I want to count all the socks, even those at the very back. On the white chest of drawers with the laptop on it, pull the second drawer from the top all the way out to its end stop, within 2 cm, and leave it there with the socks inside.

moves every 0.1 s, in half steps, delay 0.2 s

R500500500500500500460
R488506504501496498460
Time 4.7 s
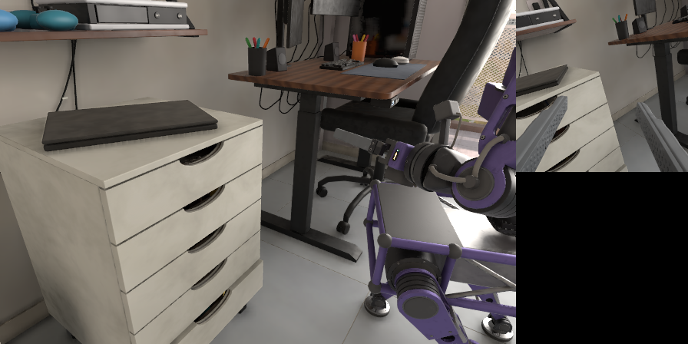C525 R543549397461508592588534534080e601466358

R469518511502490497460
R445532521503484495460
R425546530504478493460
R414554537504474491469
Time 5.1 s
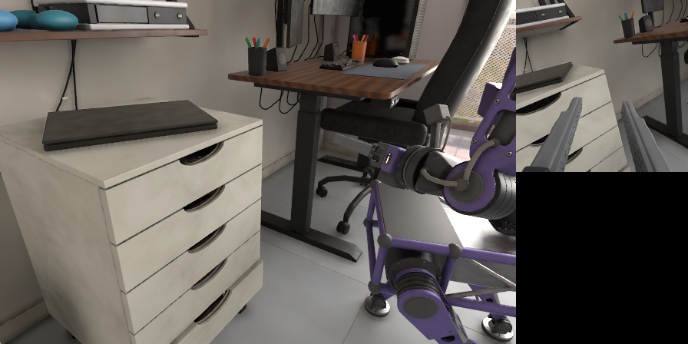C525 R538552399457507590586532539039e600467358

R414556537504472491500
R414558537504472491500
R414560537502472489500
R415562538502472489500
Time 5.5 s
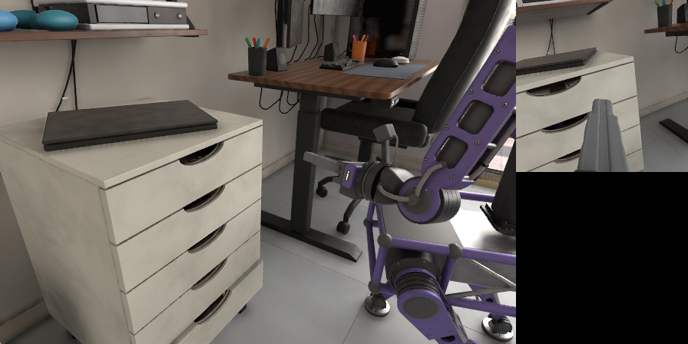C525 R520563406441507581579526555000e593477359

R418562537502472489500
R420564538503472488500
R422564539503470488500
R422566539503468488500
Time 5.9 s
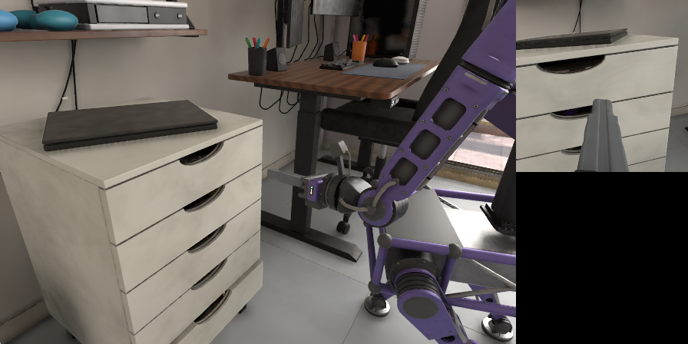C525 R501576415427510568568518571000e587490364

R423568541503468485500
R430562538503468485500
R438556533502468487500
R454546527500472488500
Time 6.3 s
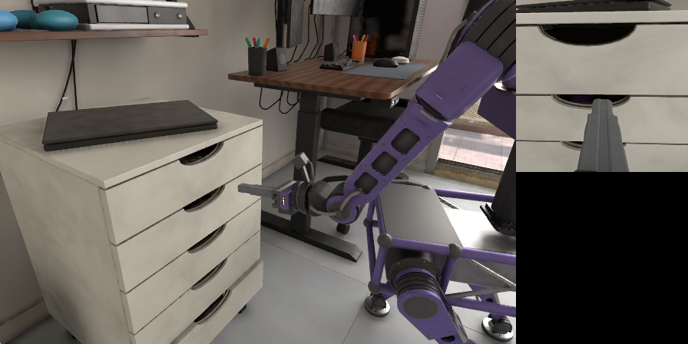C525 R484590424415516550552510585000e580504371

R470530516501480491500
R485516509501488496500
R495506504
hold
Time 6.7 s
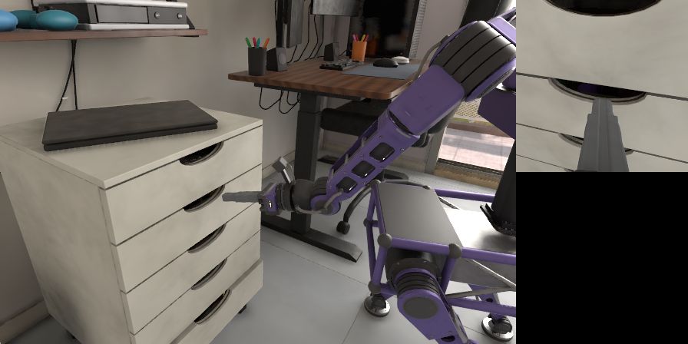C525 R475599428409521535537506593000e576513379

hold
R498500499
R487502498
R474506500
R463508502
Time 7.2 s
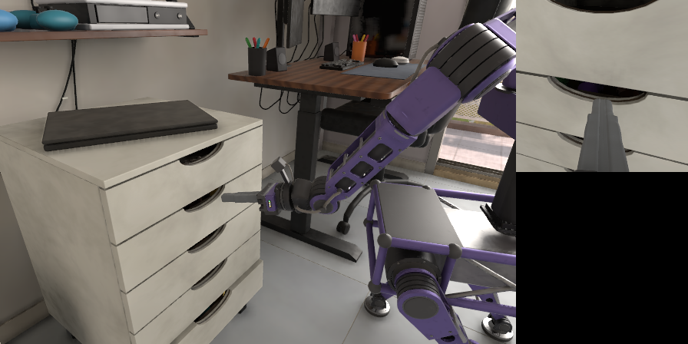C525 R475599429408522534536506593000e576514380

R455510506
R453512510
R452512514
R453510517
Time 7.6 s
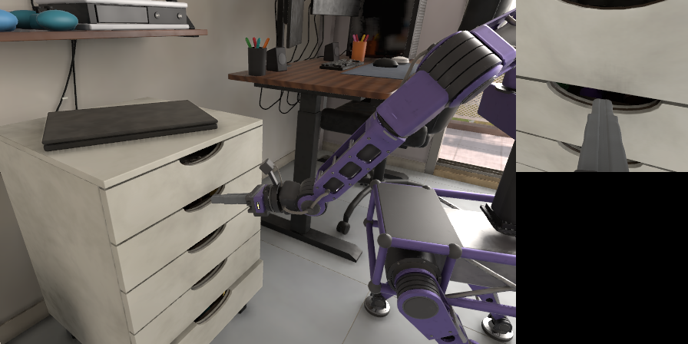C525 R467600429408522534536506593000e574517385

R452510519
R453512517
R454512515
R462512514
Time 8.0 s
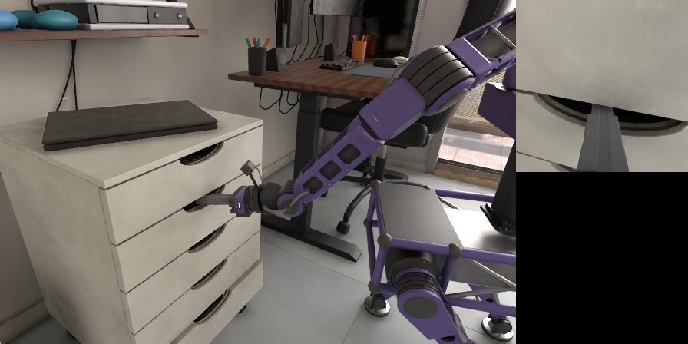C525 R457603433409522534536506593000e571523395

R472510510498498499500
R486516503494498491500
R501524498488500482500
R514524490484500480500
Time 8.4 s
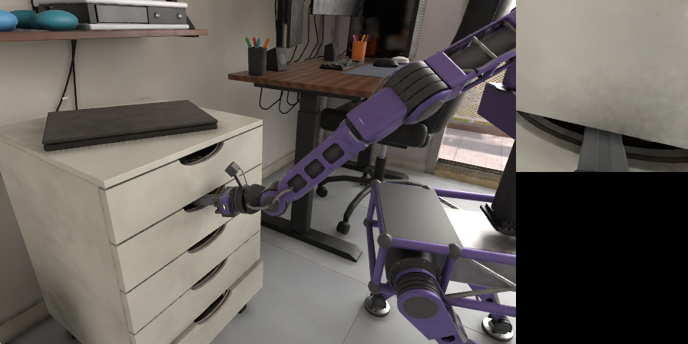C525 R448605436408522534536506593000e569530406

R525528483485500478500
R538528475487500477500
R550526468484500477500
R562526460482502474500
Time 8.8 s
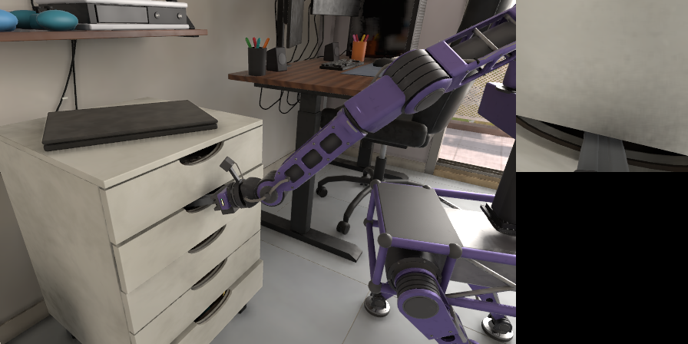C525 R450607435412536530536510593000e567523403

R573526455481502471500
R583524447482502474500
R589520441484500477500
R592516441488500482500
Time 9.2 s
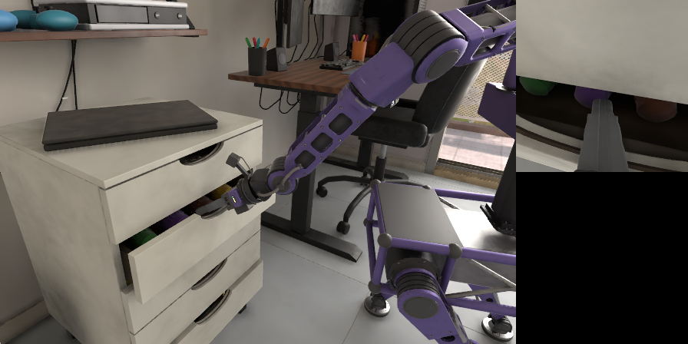C525 R461609427420555525538515591000e565507396

R589512441493500488500e516454460
R589508441497500493500
R589506441
R586506442e536480442
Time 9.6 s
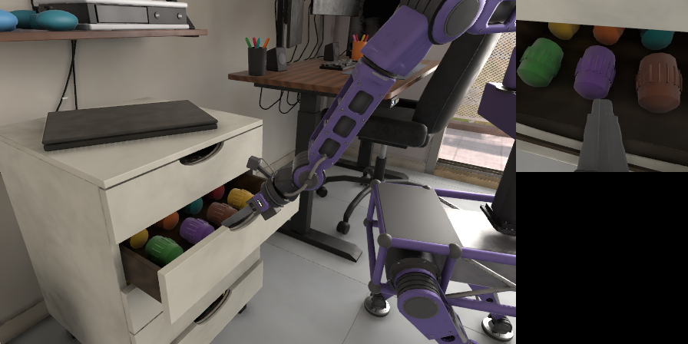C525 R479611415428567520540517590000e567493391

R587506440e539484440
R590506439e540488443
R586506442e541492445
R577506448e539496451
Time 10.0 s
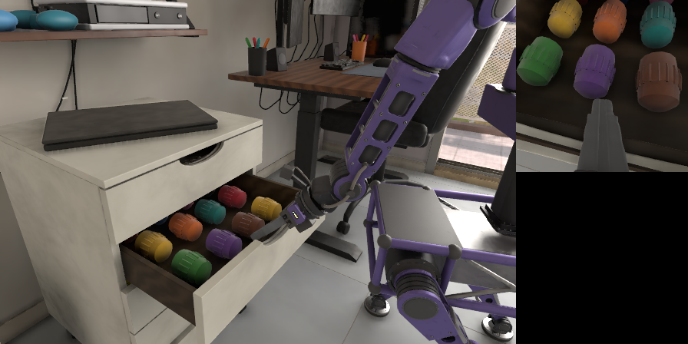C525 R497611402429567519541517590000e573487379

R568506454e537496458
R556506462e532498466
R547504469e529496471
R537504476
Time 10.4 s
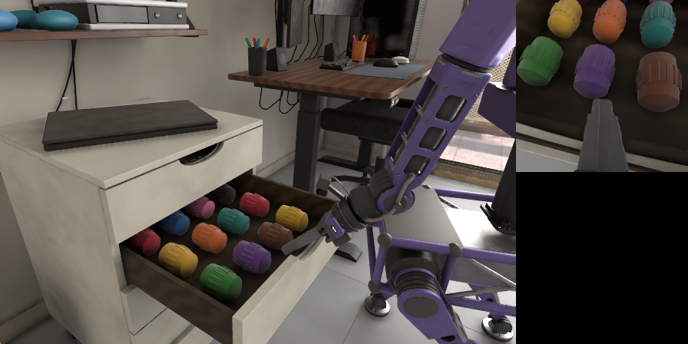C525 R513611391429567519541517590000e582485369

R529504481
R524504485
R524504485
R520504487
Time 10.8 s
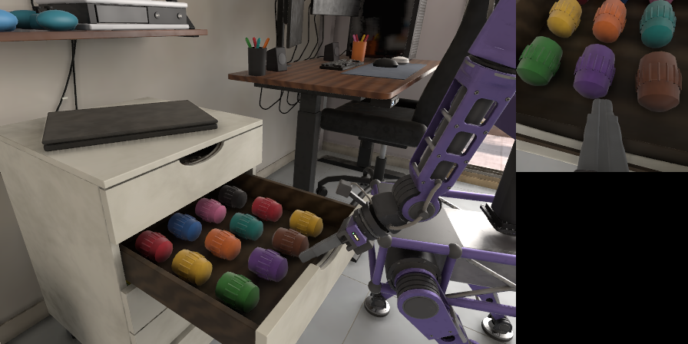C525 R520611386429568519541517590000e586484365

R518504488
hold
R512504493
hold
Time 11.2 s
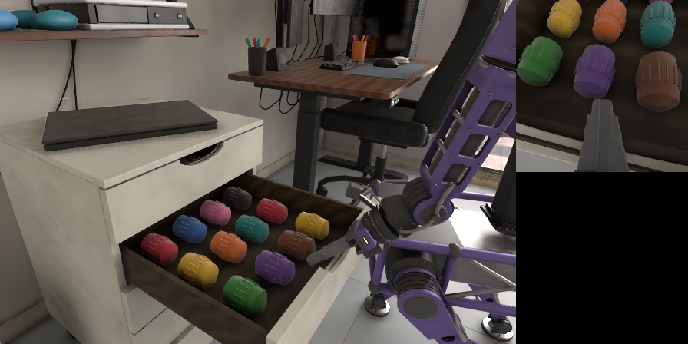C525 R523611384429567519541517590000e588484363

hold
R513488494
R518470495
R532446485
R545430472499500502540
R552416465499500502540e558418481
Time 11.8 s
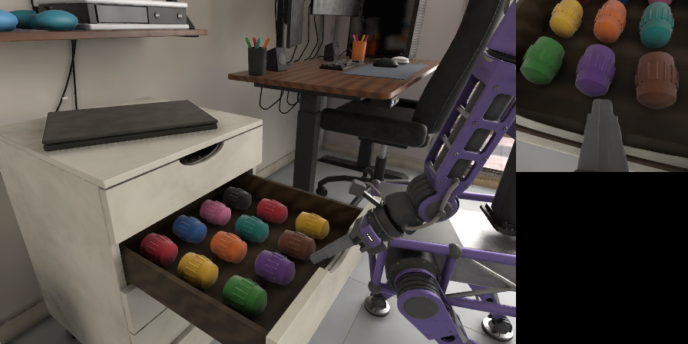C525 R525608383429568519541517590000e589480363

R547412469500500500540
R540416471503500499540
R533426476502502501540
R526446482500502500529
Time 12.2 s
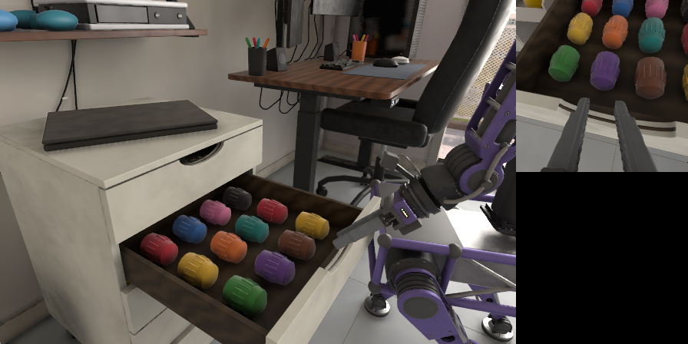C525 R536591377429568518540518590036e600463360

R517464489
R508482496
hold
hold
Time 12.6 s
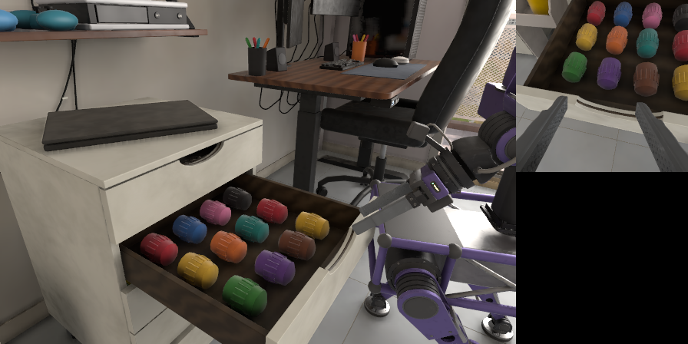C525 R542578373429568519541518589080e608450361

R498500499
hold
hold
hold
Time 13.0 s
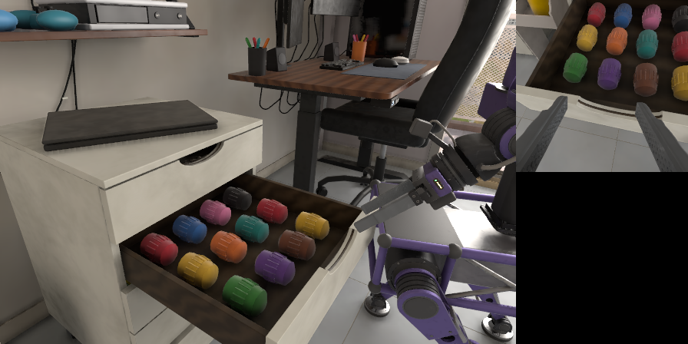C525 R542578372429568519541518589080e608450361

hold
hold
hold
hold
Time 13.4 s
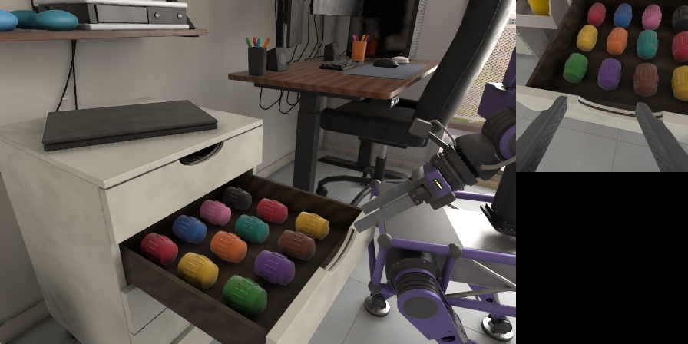C525 R542578372429568519541518589080e608450361

hold
hold
hold
hold
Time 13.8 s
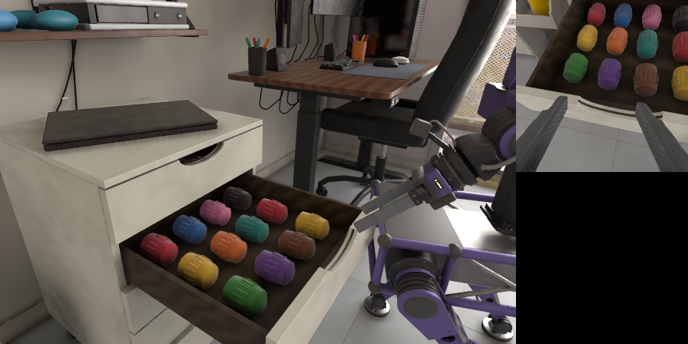C525 R542578372429568519541518589080e608450361

done
